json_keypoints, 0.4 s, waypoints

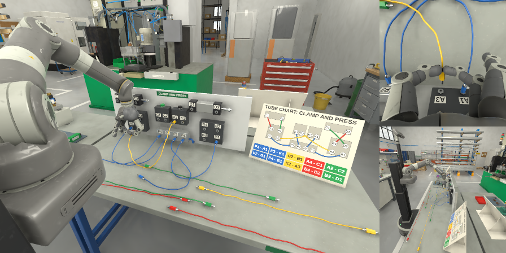R 673 146 876, -1 -1 -100, 13 99 -1, 2, tips 0 -14 158, 30 99 175, 0 11 161, -30 99 174. Base. Camera -166 -378 1392, 87 19 -45, 21 -98 -2
{"arm": {"points": [673.4, 146.3, 996.0, 671.4, 134.7, 876.0, 674.2, 156.4, 875.9], "thumb": [0.0, -14.1, 158.1], "index": [30.3, 98.7, 174.6], "middle": [0.0, 11.1, 160.6], "ring": [-30.3, 98.6, 174.3]}, "base": [0.0, 0.0, 0.000]}

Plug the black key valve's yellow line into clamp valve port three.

{"arm": {"points": [699.3, 142.2, 985.6, 698.2, 132.1, 865.6, 700.8, 152.1, 865.6], "thumb": [0.0, -0.1, 149.1], "index": [30.3, 95.7, 175.6], "middle": [0.0, -12.0, 145.6], "ring": [-30.3, 95.7, 175.3]}}
